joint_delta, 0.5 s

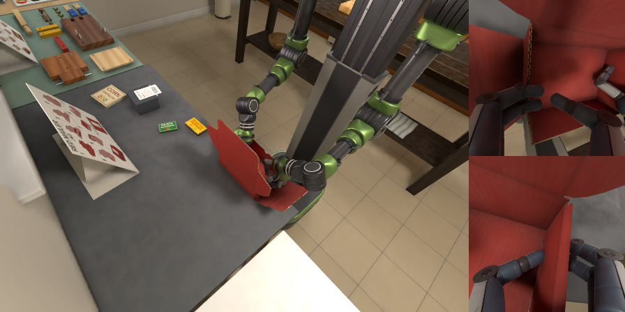R joints -11 -11 92 33 -55 54, 507 -117 21, 67 -9 -74, 23 -92 32, 7, tips 0 -11 127, 12 18 132, -12 9 129. L joints 2 1 88 60 -92 83, 471 95 70, 6 -35 -94, -7 -94 34, 9, tips 0 14 129, 12 -12 130, -12 -13 130. Torso joints 770. Base. Camera 944 340 864, -44 -41 -80, -76 65 8

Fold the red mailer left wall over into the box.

R507497471532536449493t500503499i500490497m500500500 L499504495500500499501t500500500i500498502m500500500 T499 B500500500
